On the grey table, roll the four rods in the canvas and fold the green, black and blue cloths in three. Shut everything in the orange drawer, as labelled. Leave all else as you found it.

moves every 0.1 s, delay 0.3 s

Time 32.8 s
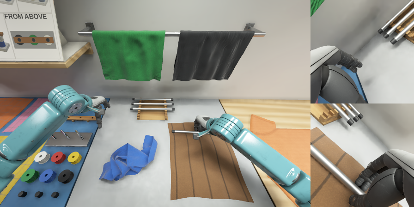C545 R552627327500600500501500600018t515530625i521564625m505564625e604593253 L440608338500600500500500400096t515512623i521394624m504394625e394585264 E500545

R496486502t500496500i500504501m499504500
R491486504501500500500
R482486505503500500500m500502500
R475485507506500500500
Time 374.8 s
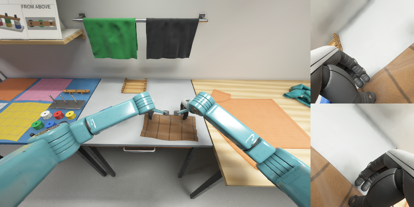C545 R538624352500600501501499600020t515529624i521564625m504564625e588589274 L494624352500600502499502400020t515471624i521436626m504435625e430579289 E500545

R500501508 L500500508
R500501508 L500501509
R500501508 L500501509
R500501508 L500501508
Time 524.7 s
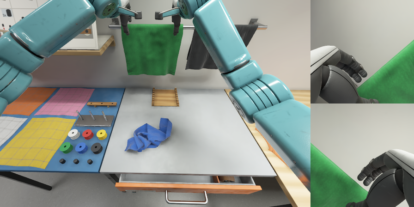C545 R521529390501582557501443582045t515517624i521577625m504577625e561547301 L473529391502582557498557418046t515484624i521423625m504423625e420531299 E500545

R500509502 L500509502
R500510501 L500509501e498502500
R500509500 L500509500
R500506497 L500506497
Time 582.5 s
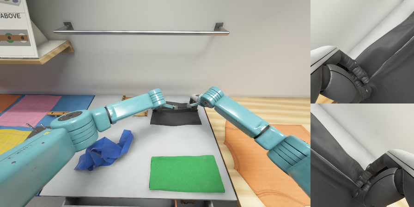C545 R554628366500600502502498600000t516541622i520555624m504555623e594580279 L505628364500600503499503400000t515459622i521445624m504444624e446570295 E500545

Rm500499500
R501503500 L499503501m500502499
R501501500 L499501501t502490497i500507498m500502499
R501499500m500499500 L499498501
R501497500501500499500 L499496501500501500500
R500495500t501509497 L499495501t502490496i500508497m500503499
R500494499 L499494501t502489496
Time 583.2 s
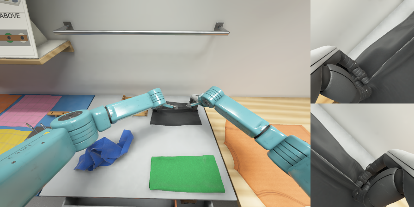C545 R554628366500600502502498600000t516541622i521555624m504554623e594580279 L505628364500600503499503400000t515459623i521445624m504445624e446570295 E500545

R501492500 L500492500
R500492500501500500500t501510497i499493498m500499500 L500491500501500500500
R500491499 L500491500
R500490498501500500500i500492497 L500491500
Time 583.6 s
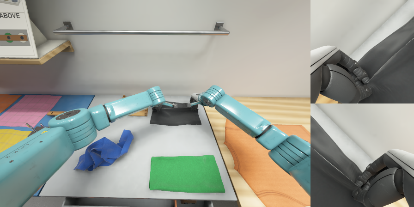C545 R555626366501600503502497600000t516542622i521555624m504554623e595580279 L505626365500600503498503400000t515458623i522445625m504445624e445569295 E500545

R500490499t501511496i500491497m500498499 L500490500501500500500
R500490499 L500489501
R500489499501500500500 L500489501
R500489499 L500490500501500501500
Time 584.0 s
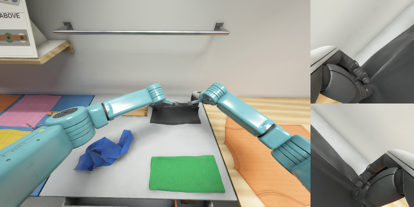C545 R555621365501600505501495600000t516542623i521555625m504554624e596579279 L505622365500600504498504400000t515458623i522445625m504445624e444568296 E500545

R500490499501500500500m500498500 L500490500
R500490499 L500490500501500500500
R501494499 L499493500
Ri499491497
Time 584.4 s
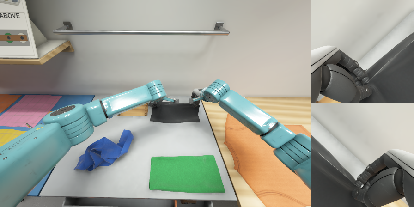C545 R554617365501600506501494600000t516542623i521555625m504553623e597578279 L505617365499600506498506400000t515458623i522445625m504445624e443566296 E500545

R500500500
Rm500498499
R500499500i499491496
R500494500501500500500t501512495 L501494500501500500500
R500487500502500500500 L501486501502500500500
R500482500502500500500 L500482501502500500500
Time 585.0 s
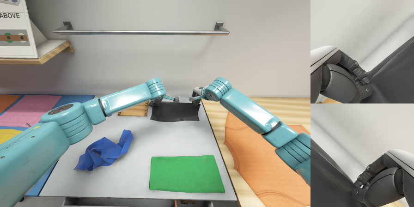C545 R555615365501600506501494600000t516542623i521555625m504552624e598577279 L504615365500600506498506400000t515458623i522445625m504445624e442565297 E500545

R499482500502500500500 L500483500502500500500e496490503
R500482500502500500500t501512496 L500482500502500500500
R500481500502500500500 L500482501502499500500
R500482500502500500500 L500482501502499500500
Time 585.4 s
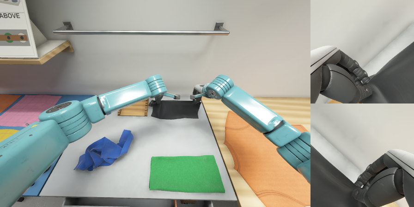C545 R554610365501600508501492600000t516542623i520555625m504552624e598576279 L505610365500600508498508400000t515458623i522445625m504445624e442564297 E500545

R500482500503500501500 L500482500502500500500
R500481499 L500481500502500500500
R500481499502500500500 L501481500503500500500
R499481499503500500500e505492502 L501480499503500500500
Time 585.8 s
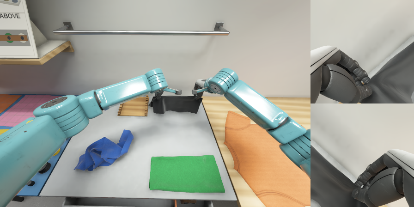C545 R554602365501599512501488599000t516542623i520555625m504553624e599574280 L505602366500599512499512401000t515458623i522445625m504445624e441560299 E500545

R500481498504500500500 L500481498503500500500
R500480498504500500500 L500480497503500500500
R500479498503500500500 L500479498504500500500
R500479497503500500500 L500480498504500500500e494490501
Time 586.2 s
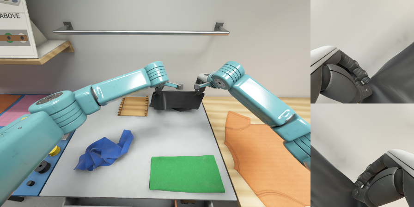C545 R554594365500599516502484599000t516542623i520556625m504553624e601571280 L505593365500599516499516401000t515458623i522445625m504445624e440557299 E500545

R500480497504500500500 L499481498503500500500
R500480498504500500500 L500480497503500500500
R500480498503500500500 L501480497504500500500
R500480497503500500500 L500479497504500500500
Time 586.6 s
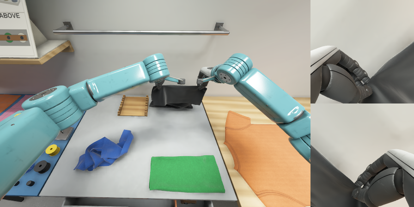C545 R554584364500598521502479598000t516542623i520556625m504553624e603568281 L505585365500598521499521402000t515458623i522445625m504445624e438553300 E500545

R500480495504500500500 L500480496504500500500
R501480494504500499500 L500481494504500500500
R500481493504500499500 L500481493504500500500
R500481492504500500500 L499481493504500500500
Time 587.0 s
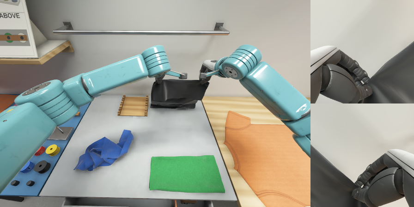C545 R554576363500596526501474596000t516542623i520555625m504553624e603566281 L505576364500596527499527404000t515458623i522445625m504445624e437550301 E500545

R500481492504500500500 L499481492504500500500e496490501
R500481492504500500500 L500481492504500500500e497489501
R500482492504500500500 L501481492504500500500
R500488495 L500488494
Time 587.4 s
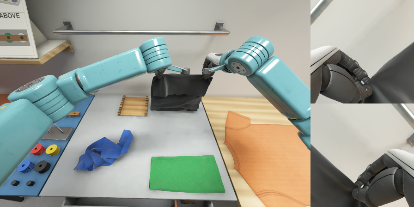C545 R554567360501595532501468595000t516542623i520555625m504553624e605564281 L505567361501595533499533405000t515458623i522445625m504445624e436547301 E500545

R500495498501500500500
L500500500
hold
hold
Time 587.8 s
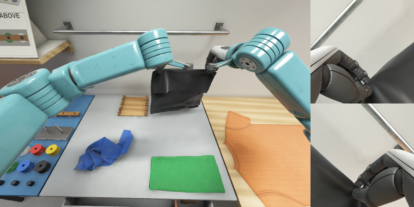C545 R554560357501593537501463593000t516542623i520555625m504553624e606562281 L505560358501593538499538407000t515458623i522445625m504445624e435544301 E500545

B494500500
B481499500
B466498500
B454497500
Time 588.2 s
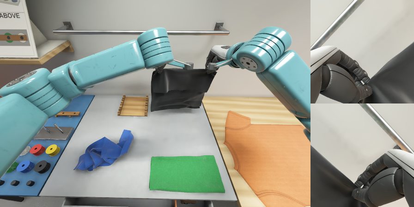C545 R554560357501593538501462593000t516542623i520555625m504553624e606562281 L505560358500593537499537407000t515458623i522445625m504445624e435544301 E500545

B449496500
B451496500
B459497500
B472499500
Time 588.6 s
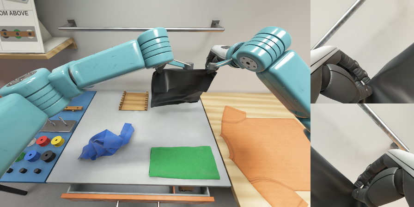C545 R554560357501593538501462593000t516542623i520555625m504553624e606562281 L505560358501593537499537407000t515458623i522445625m504445624e435544301 E500545

B488500500
hold
hold
hold
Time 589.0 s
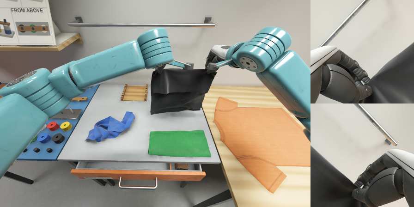C545 R554559357501592538501462592000t516542623i520555625m504553624e606562282 L505560358500593538499538407000t515458623i522445625m504445624e435544302 E500545

hold
hold
hold
hold
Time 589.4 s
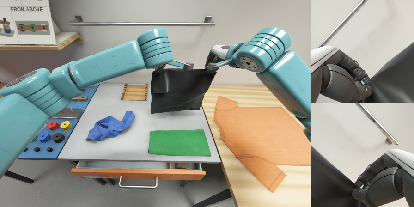C545 R554560357501593538501462593000t516542623i520555625m504553624e606562281 L505560358500593537499537407000t515458623i522445625m504445624e435544301 E500545

hold
hold
hold
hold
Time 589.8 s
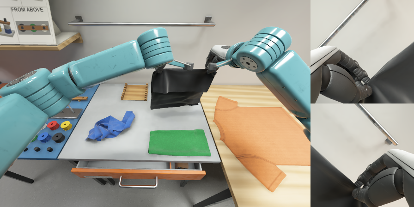C545 R554560357501593538501462593000t516542623i520555625m504553624e606562281 L505560358500593537499537407000t515458623i522445625m504445624e435544301 E500545

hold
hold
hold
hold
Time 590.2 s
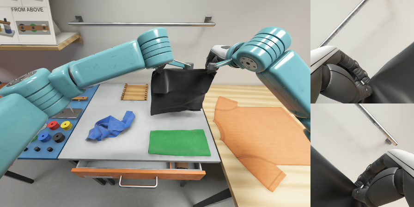C545 R554560357501593538501462593000t516542623i520555625m504553624e606562281 L505560358500593537499537407000t515458623i522445625m504445624e435544301 E500545

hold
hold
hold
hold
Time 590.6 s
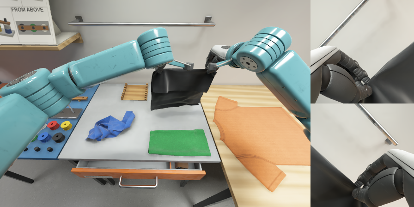C545 R554560357501593538501462593000t516542623i520555625m504553624e606562281 L505560358500593537499537407000t515458623i522445625m504445624e435544301 E500545

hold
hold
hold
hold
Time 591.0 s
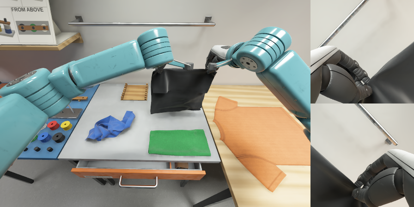C545 R554560357501593538501462593000t516542623i520555625m504553624e606562281 L505560358500593537499537407000t515458623i522445625m504445624e435544301 E500545

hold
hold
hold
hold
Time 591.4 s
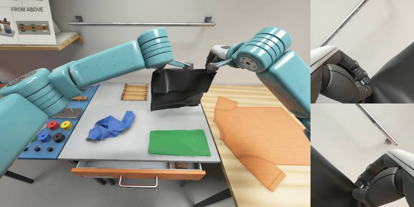C545 R554560357501593538501462593000t516542623i520555625m504553624e606562281 L505560358500593537499537407000t515458623i522445625m504445624e435544301 E500545

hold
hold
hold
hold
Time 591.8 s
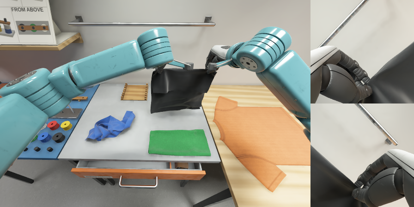C545 R554560357501593538501462593000t516542623i520555625m504553624e606562281 L505560358500593537499537407000t515458623i522445625m504445624e435544301 E500545

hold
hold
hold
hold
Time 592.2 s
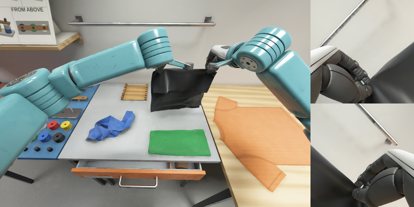C545 R554560357501593538501462593000t516542623i520555625m504553624e606562281 L505560358500593537499537407000t515458623i522445625m504445624e435544301 E500545

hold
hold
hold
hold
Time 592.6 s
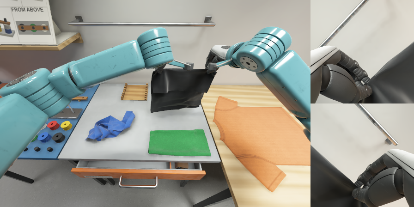C545 R554560357501593538501462593000t516542623i520555625m504553624e606562281 L505560358500593537499537407000t515458623i522445625m504445624e435544301 E500545

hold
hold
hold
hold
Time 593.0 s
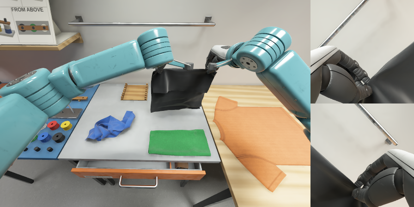C545 R554560357501593538501462593000t516542623i520555625m504553624e606562281 L505560358500593537499537407000t515458623i522445625m504445624e435544301 E500545

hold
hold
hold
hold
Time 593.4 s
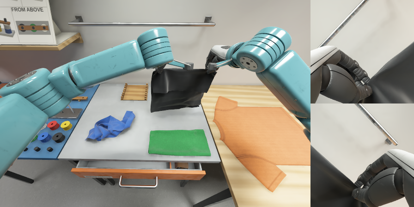C545 R554560357501593538501462593000t516542623i520555625m504553624e606562281 L505560358500593537499537407000t515458623i522445625m504445624e435544301 E500545

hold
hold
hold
R500500491 L499500491
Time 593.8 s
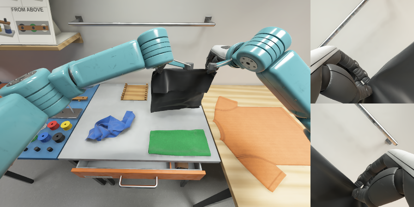C545 R554560357501593538501462593000t516542623i520555625m504553624e606562281 L505560358500593537499537407000t515458623i522445625m504445624e435544301 E500545

R499499482499500500500 L499499481499500500500
R499499477 L499498477
R500500478499500500500 L499499478499500500500
R500500479 L499500479
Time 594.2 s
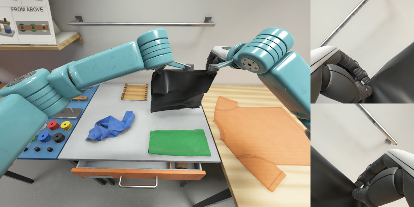C545 R554560354501593538501462593000t516542623i520555625m504553624e607562280 L505560355501593537499537407000t515458623i522445625m504445624e434544301 E500545

R499499478499500500500 L499499479499500500500e496492500
R499499478498500500500 L498499478e495485500
R499499478 L498499478499500500500e496483500
R499500479 L499500479498500500500e497484500
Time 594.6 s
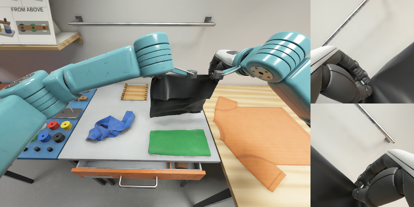C545 R554559345500593537501463593000t516542623i520555625m504553624e609562278 L504560346501593536499536407000t515458623i522445625m504445624e433545301 E500545

R499500480499500500500 L499500480e498483500
R500501482498500500500 L499500481498500501500e498484500
R500502483497500500500 L499501483498500501500e500485499
R500503485 L500502485497500500500e499488499
